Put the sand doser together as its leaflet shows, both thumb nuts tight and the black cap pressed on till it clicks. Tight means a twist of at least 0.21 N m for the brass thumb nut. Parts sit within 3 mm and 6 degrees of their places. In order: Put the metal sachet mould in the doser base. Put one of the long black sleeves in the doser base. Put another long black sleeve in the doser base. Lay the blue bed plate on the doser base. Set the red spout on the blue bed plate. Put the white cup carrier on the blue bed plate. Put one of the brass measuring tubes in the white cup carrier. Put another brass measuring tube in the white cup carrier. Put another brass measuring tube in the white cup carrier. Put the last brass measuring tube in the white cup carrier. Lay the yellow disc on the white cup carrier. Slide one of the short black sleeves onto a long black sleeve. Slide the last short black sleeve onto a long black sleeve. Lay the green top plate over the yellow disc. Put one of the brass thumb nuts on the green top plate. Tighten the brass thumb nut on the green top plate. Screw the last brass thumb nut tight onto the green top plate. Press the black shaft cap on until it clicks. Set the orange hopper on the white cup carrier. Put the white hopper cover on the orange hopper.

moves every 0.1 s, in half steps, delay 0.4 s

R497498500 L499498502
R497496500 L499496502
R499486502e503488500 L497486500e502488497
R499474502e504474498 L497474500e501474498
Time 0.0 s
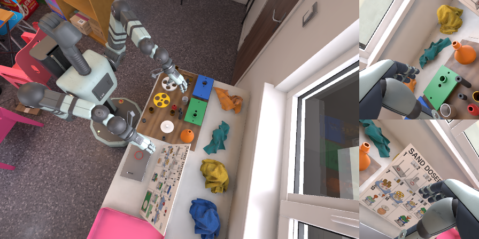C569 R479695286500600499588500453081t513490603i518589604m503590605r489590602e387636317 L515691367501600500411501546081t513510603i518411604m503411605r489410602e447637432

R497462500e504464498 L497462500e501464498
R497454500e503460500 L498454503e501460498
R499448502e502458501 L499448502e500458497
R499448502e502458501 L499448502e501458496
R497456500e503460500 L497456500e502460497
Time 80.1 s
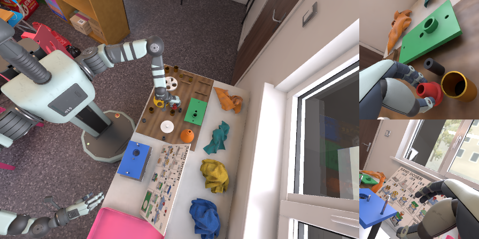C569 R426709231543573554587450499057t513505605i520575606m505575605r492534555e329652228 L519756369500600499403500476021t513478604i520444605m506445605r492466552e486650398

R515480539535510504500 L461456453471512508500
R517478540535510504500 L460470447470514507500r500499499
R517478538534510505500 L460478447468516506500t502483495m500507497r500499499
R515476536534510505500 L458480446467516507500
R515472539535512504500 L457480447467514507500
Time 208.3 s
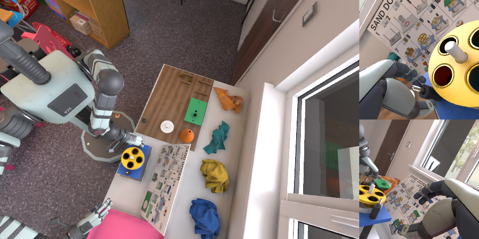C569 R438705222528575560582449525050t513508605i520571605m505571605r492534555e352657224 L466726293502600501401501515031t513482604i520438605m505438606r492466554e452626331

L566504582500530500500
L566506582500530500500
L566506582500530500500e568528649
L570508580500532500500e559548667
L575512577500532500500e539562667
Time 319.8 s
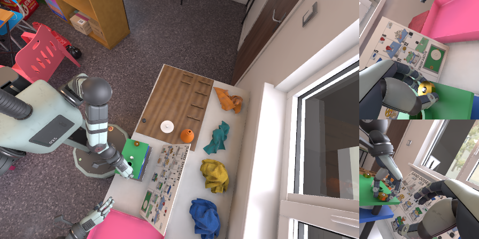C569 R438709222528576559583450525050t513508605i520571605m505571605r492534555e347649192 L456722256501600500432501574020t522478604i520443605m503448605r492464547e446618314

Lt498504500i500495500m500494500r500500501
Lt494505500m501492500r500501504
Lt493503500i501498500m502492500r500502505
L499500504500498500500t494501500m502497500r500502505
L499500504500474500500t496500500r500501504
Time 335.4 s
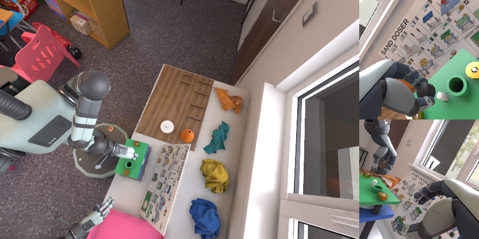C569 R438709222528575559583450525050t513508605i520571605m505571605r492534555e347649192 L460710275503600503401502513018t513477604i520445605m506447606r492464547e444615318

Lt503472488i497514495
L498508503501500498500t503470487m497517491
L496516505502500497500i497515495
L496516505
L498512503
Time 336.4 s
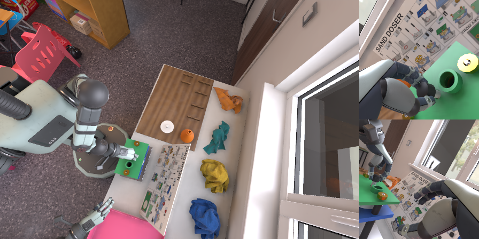C569 R438709222528575559583450525050t513508605i520571605m505571605r492534555e347649192 L460716275504600504401503513018t514477604i520445605m506447605r492464547e444618312

Lt502470487i498514495m499516493
hold
L498516503
L498514503
L498508503
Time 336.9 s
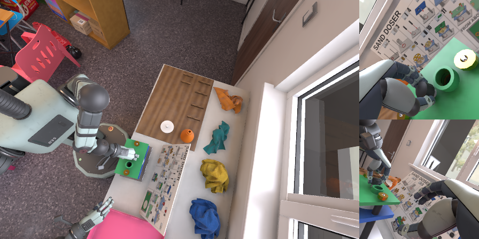C569 R438709222528575559583450525050t513508605i520571605m505571605r492534555e347649192 L460719275505600503401505512018t514477604i520445605m506447605r492464547e444620309

L498498503
L499490502
L499484502
hold
L498488503m498518491
hold
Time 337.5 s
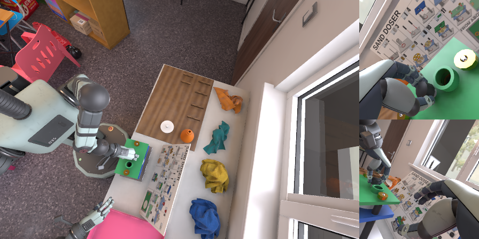C569 R438710222528575559583450525050t513508605i520571605m505571605r492534555e347649192 L460719275504600504401504512018t514476604i520444605m506446606r492464547e444620310

L498490503
hold
Rt500495500i500506499m500502500r500500501
Rt500482498i499520495m500513498r499501513
Rt500469492i498531490m499526494r498521536
Rt499468487i498531487m499533489r497553539
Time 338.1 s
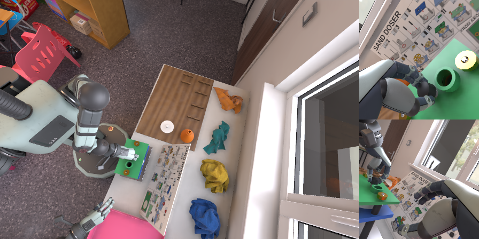C569 R438709222528576559583450525050t513508605i520571605m505571605r492534555e347649192 L460718275504600504401503513019t514476604i521444605m507446606r492464547e444619311

Rt498477486i498521488m498528487r499575517
Rt500489491
hold
Rt501498497r500509495
Rr500503498 Lt502477491i498511496m498514493
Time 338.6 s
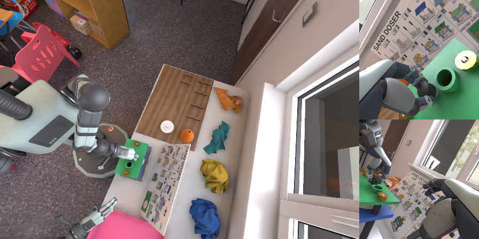C569 R438709222528575559583450525081t512477597i518604595m504600598r489566597e347649192 L460718275504600504401503513019t514476604i521444605m507446606r492464547e444619311

Rt500499499 Lt501492498i499504499m499505498
Lt500501500i500499500m500499500
hold
Li500499500m501499500
L498498503500500500500t500500499i500499500
Lt500502500i500498500m500498500
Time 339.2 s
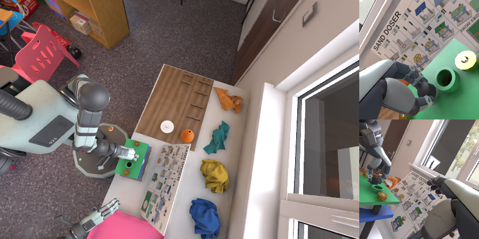C569 R438710222528575559583450525081t513469589i517610589m503611591r490611588e347649192 L460718275504600504401503513019t514477604i521444605m506446606r492464547e444619311

Lt500506500i499494500m500492499r500501502
Lt499509500i499491500m499488498r500501504
Lt499508500i499492500m499490498r500502505
Li500496499m499496499r500501505
Lt500502500i500500499m499500500r500500505
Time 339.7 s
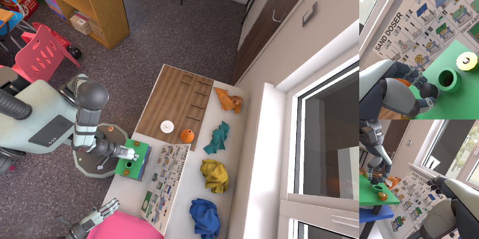C569 R438709222528575559583450525081t513469589i517610589m503611591r490611588e347649192 L460717275504600504401504513025t514479604i521441606m507443607r492464547e444618311

L500496503i500501500r500500503
L500476503
L506456505r500500501
L536460522500496500500
L568478539500494500500
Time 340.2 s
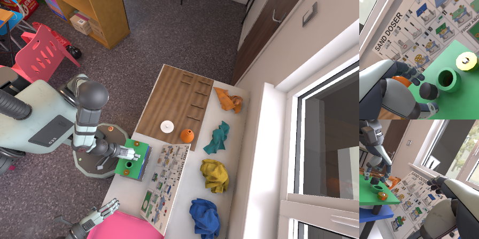C569 R438710222528575559583450525081t513469589i517610589m503611591r490611588e347649192 L460717275504600504401504513043t513488604i520433605m506432605r492466553e444618311

L589494548497492500500e553512565
L598504549497492500500e556522565
L599508552499490502500e550524563
L594508551498490499500e543526560
L593508550498492499500
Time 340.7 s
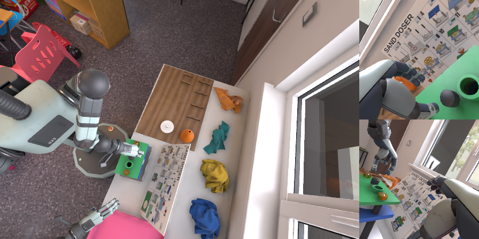C569 R438709222528575559583450525081t513469589i517610589m503611591r490611588e347649192 L467709279504600504401504510043t513488604i520433605m505433605r492466556e446615321

L594512551498492499500
L594516551498492499500
L595518550498492499500
L594520548497490500500
L591520549497490500500
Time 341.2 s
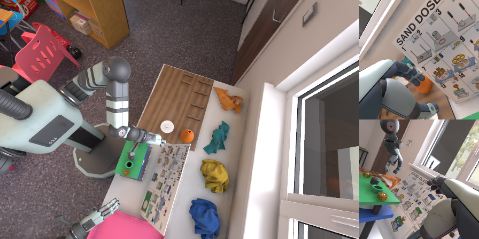C569 R438710222528576559583450525081t513469589i517610589m503611591r490611588e347649192 L494711292503600502400503502043t513488604i520433605m505433605r492466556e459621340

L591522549500492500500
L591524549500492500500
L583526546498492499500
L571526539498494499500
L544530525498496499500
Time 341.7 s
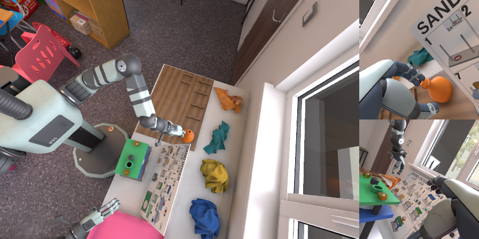C569 R438709222528576559583450525081t513469589i517610589m503611591r490611588e347649192 L520717306502600500400502493043t513488604i520433605m505433605r492466556e466630350

L517534510
L502520501
L497504500
hold
hold
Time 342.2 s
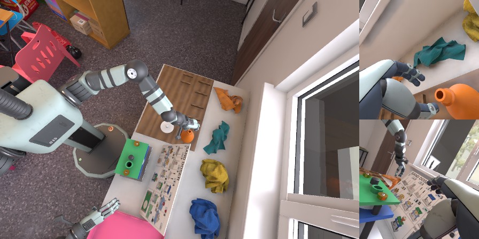C569 R438709222528576559583450525081t513469589i517610589m503611591r490611588e347649192 L541725317501600500401501487043t513488604i520433605m505433605r492466556e471639350

L496516499e507516498
L492534497499500502500
L494540498
L497534498
L497528500
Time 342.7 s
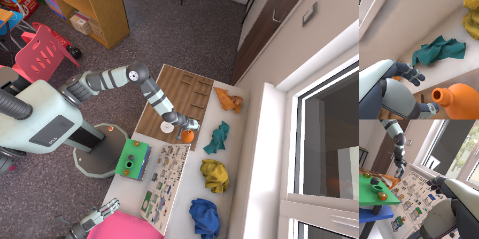C569 R438709222528576559583450525081t513469589i517610589m503611591r490611588e347649192 L541728317502600500401502487043t513488604i520433605m505433605r492466556e472641350

L497522500
L496512502
L496504502
hold
L499498502499500502500
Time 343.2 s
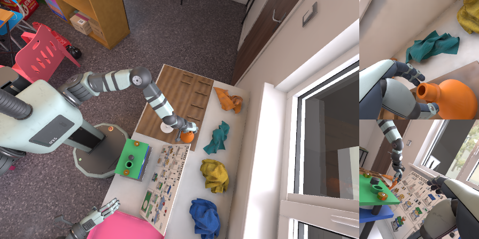C569 R438709222528576559583450525081t513469589i517610589m503611591r490611588e347649192 L541737316501600499401501487043t513488604i520433605m505433605r492466556e474647349

hold
hold
Rt500501502i500499502m500498502r500498502 Lt500498500i500502500m500501500
Rt500505504i500495504m500495504r500495504 Lt500495500i500505500m500505500
Rt500508506i500492507m500495504r500495504 Li500505500
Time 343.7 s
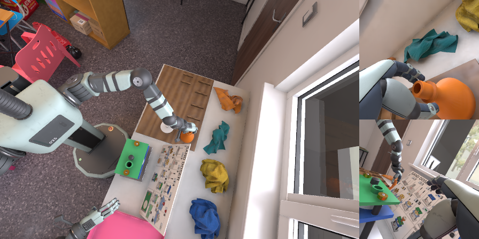C569 R438709222528576559583450525081t513469589i517610589m503611591r490611588e347649192 L540739316500600499401500487043t513488604i520433605m505433605r492466556e475648348

Rt500504503i500494504m500494504r500495504 Lt500495500i500505500m500505500
Ri500495504m500495504r500495504 Lt500496500i500505500m500505500
Rm500495503r500495504 Lt500496500i500505500m500504500
Rt500501501 Li500505500m500504500
Rt500503502m500498501 Lt499496500i500505500m500504500
Rt500503502i500499500m500501500 Li500506500m500504500
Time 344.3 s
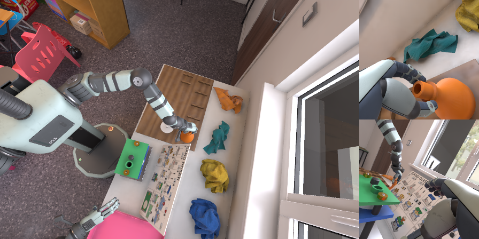C569 R438709222528576559583450525081t513475594i517603595m503605595r490606592e347649192 L541739316500600499401500487033t513484604i520439605m505438605r492466556e475648348

Rt500503502i500496502m500499501 Lt500501500i500506500m500499500
Rt500501500i501500500m500500501 L497500500m500499500
Rt500502501i500499501m500499501 Lt501488497i499505498m500505498r500500499
Rt500500501i500502499 Lt502475493i498509496m500511496r500500497
Lt503468488i498513494m499514494
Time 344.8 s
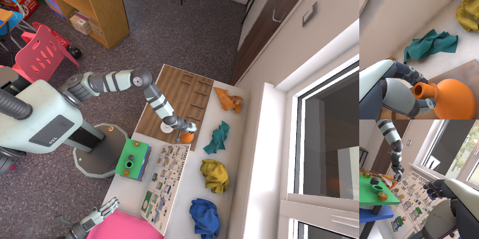C569 R438709222528576559583450525081t513477596i517600597m503601598r490601596e347649192 L541739316500600499401500487024t513480605i520445606m505443605r492466556e475648348

R499498502t500499500 L499496502t504471489i497516494
R500490503504502505500 L499478502i497518493m499511495r500500498
R501480506508506509500 L499454502t503476491i497517494m500510496r500500498
R501480508514510515500 L497428500t502482494i498515495m500508497r500500498
R503488510517514520500 L494410501t502480493i497516495r500500498
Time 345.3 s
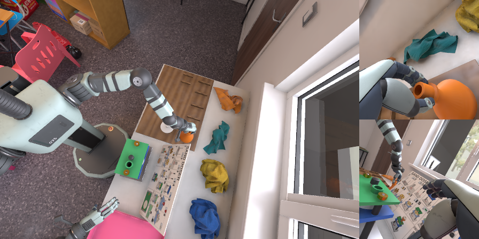C569 R438709222528576559583450525081t513479598i518600598m503600599r490601596e347649192 L540739316500600499401500487019t512478604i521445606m505447604r492466553e475648348

R506490509520516523500 L489400502496498505500t503477492i497517494m500509496r500500498
R504492511521516526500 L482400501494494511500t503474490i496518493m500511495r500500498
R504492511521516526500 L467406500491492518500t504473489i496519492r500499498
R506492509522516524500 L456416499488490523500
R507490510522516524500 L447432500485488526500
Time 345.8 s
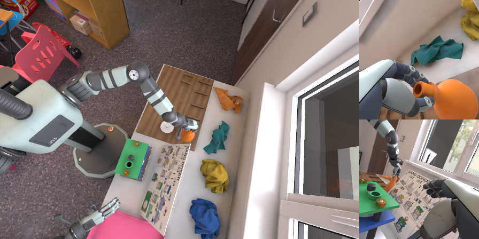C569 R439706224524573565589458514081t513478597i518600597m503600599r490601596e346647192 L540725316500600499401500487018t512477604i521445606m505447604r492466551e471639351

R506490512521514526500 L446452499484488528500
R504492511521516526500 L443462499483488530500i497519493r499499499e493494520
R504492511521516526500 L443468499484486531500
R504492511522516524500 L446470499484486531500
R504492511522516524500 L446470495483488530500
